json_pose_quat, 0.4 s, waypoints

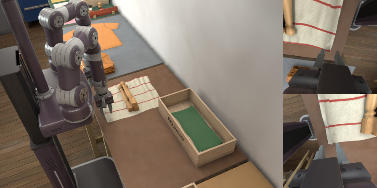R 208 0 874, 0 0 -100, 100 0 0, 39. L 209 277 872, 0 0 -100, -100 0 0, 35. Base. Camera 67 -1070 1923, 24 71 -66, 93 -37 -6
{"right": {"position": [0.208, 0.000, 0.874], "rotation": [0.000, -0.706, -0.708, -0.002], "gripper": 0.039}, "left": {"position": [0.209, 0.277, 0.872], "rotation": [0.001, 0.708, -0.706, 0.002], "gripper": 0.035}, "base": [0.000, 0.000, 0.000]}

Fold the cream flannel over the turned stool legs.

{"right": {"position": [0.199, -0.001, 0.814], "rotation": [0.001, -0.706, -0.708, -0.003], "gripper": 0.036}, "left": {"position": [0.203, 0.280, 0.815], "rotation": [0.001, 0.708, -0.706, 0.001], "gripper": 0.034}}
